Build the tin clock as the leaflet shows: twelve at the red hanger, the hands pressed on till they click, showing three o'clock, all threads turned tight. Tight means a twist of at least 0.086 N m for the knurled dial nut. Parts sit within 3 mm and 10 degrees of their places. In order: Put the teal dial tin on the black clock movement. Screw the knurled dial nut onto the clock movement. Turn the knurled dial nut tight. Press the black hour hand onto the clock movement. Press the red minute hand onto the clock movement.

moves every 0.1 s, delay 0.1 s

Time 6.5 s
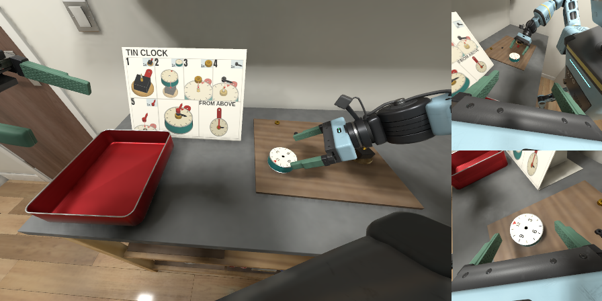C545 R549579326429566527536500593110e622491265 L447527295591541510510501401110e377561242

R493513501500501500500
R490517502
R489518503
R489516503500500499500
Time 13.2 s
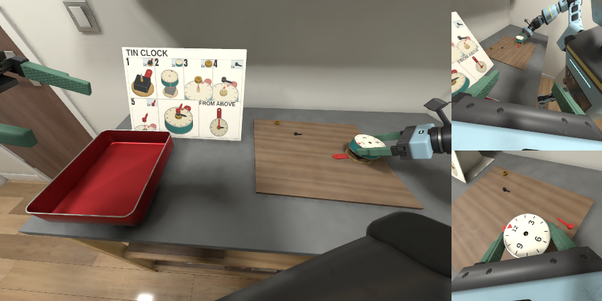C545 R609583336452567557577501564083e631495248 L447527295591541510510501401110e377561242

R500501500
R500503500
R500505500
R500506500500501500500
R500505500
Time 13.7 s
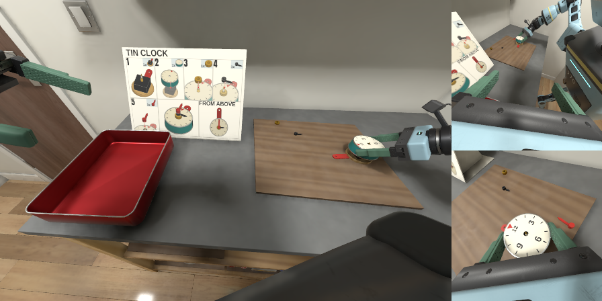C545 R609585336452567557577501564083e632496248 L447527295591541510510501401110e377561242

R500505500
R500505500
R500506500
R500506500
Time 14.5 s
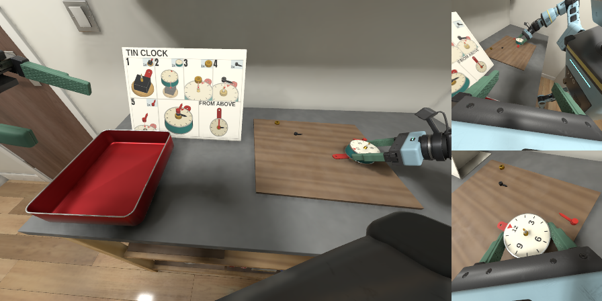C545 R609590336452567557577501564083e634499249 L447527295591541510510501401110e377561242

R500503500
hold
hold
R500500500
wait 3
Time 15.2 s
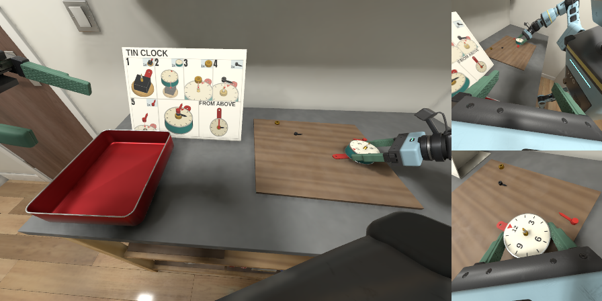C545 R609590336452567557577501564083e634500249 L447527295591541510510501401110e377561242

R500500500500500500512
hold
hold
hold
R500497500500499500500
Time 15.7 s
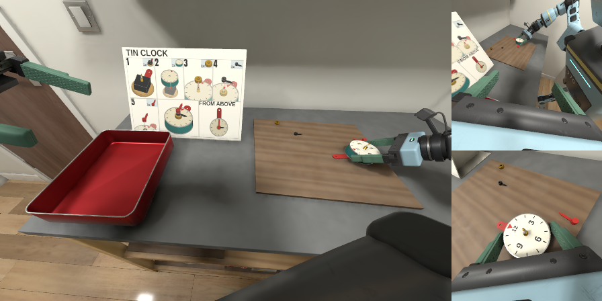C545 R609590336452567557577501564095e634500249 L447527295591541510510501401110e377561242

R501489498499498499500
R500478497499495498500
R497466498498490496500
R490466503496484493500
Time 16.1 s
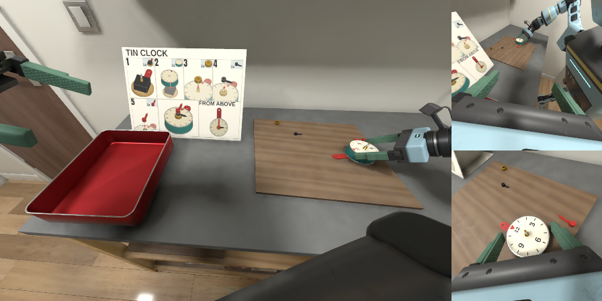C545 R609585336451568555575500567095e631496248 L447527295591541510510501401110e377561242

R476478514495477489500
R465492523495472487500
R462499527496470486500e482504545
R462500527496470486500e487512542
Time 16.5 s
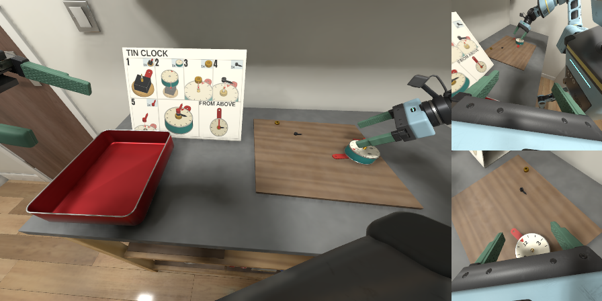C545 R600575341447578533549496587095e620487260 L447527295591541510510501401110e377561242

R463500527496470486500e485516543
R463500527497470486500e479517545
R464500528497470486500e474519546
R464501529498470486500e470521545
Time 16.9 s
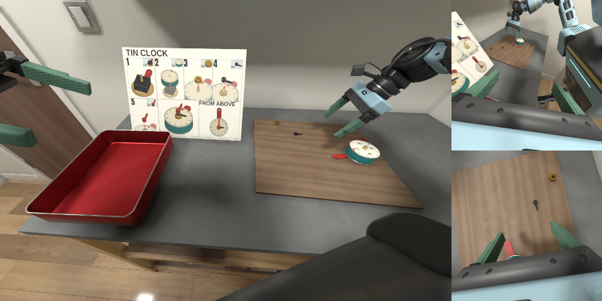C545 R584575352457590505505496600095e612493280 L447527295591541510510501401110e377561242

R465505530502470486500e468522541
R465509530505470487500e468523536
R465510530507470488500e467524533
R466511530508471489500e468523527
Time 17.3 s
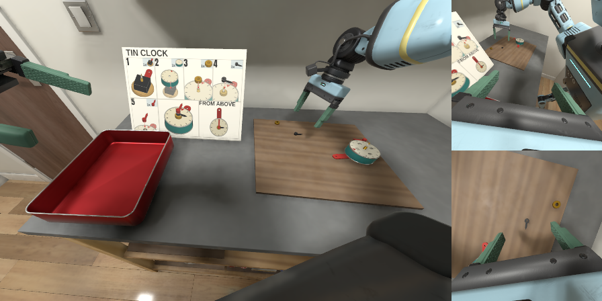C545 R570577365478597491460499592095e599502298 L447527295591541510510501401110e377561242

R471510526507475490500e471522522
R477507521506480492500e477519516
R483506516505485494500e485518512
R488504512504489496500e492516509
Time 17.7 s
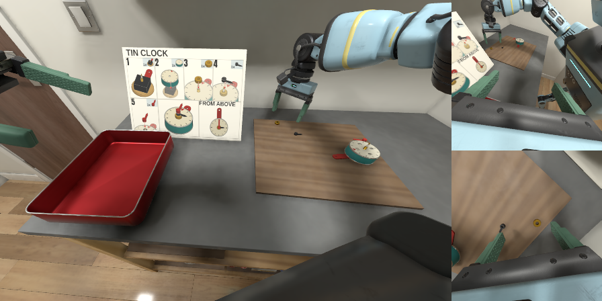C545 R557582376496600495428500570095e586512308 L447527295591541510510501401110e377561242

R492503508502493497500e496515506
R495501505501496498500e497510504
R498501502
hold
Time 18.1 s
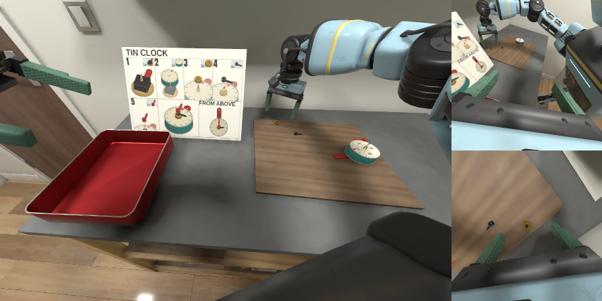C545 R553583380501600499421502561095e583518311 L447527295591541510510501401110e377561242

hold
hold
hold
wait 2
R502510501500500501460
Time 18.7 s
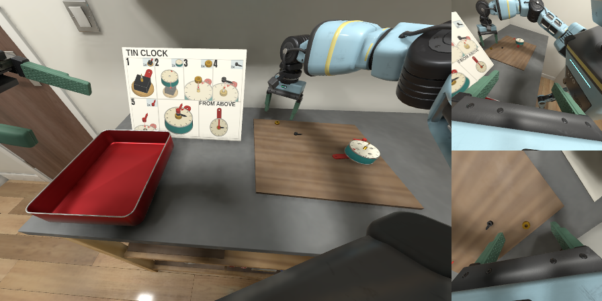C545 R553583381501600499420501560095e583518311 L447527295591541510510501401110e377561242

R503520502500500501460e506515503
R503523501500500500460e506516503
R502519501500500500460
R501513500500500500471
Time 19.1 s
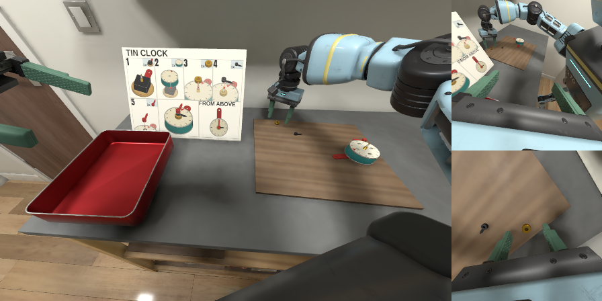C545 R554591381500600499420501560055e585523312 L447527295591541510510501401110e377561242

R500508500
R500504500
hold
hold
